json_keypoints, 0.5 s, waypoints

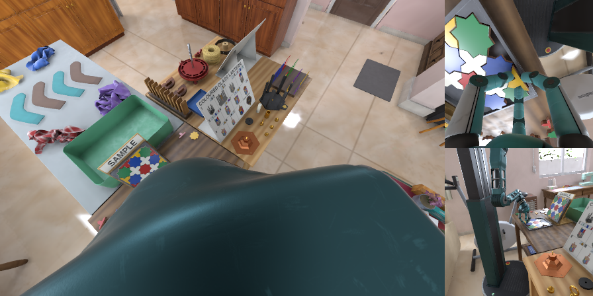R 172 135 36, 0 0 -100, -87 50 0, 18, tips 0 -19 151, 12 7 153, -17 10 151. Base. Camera 84 -24 850, 37 -16 -91, -40 -92 0
{"arm": {"points": [172.3, 135.1, 155.9, 188.7, 125.3, 35.9, 155.6, 144.2, 35.9], "thumb": [0.0, -19.5, 151.4], "index": [11.7, 6.8, 152.6], "middle": [-16.6, 9.6, 151.4]}, "base": [0.0, 0.0, 0.000]}

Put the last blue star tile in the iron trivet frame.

{"arm": {"points": [172.3, 135.1, 156.0, 191.0, 124.0, 36.0, 153.3, 145.6, 36.0], "thumb": [0.0, -21.2, 151.3], "index": [16.9, 10.2, 152.1], "middle": [-18.0, 10.2, 151.4]}}
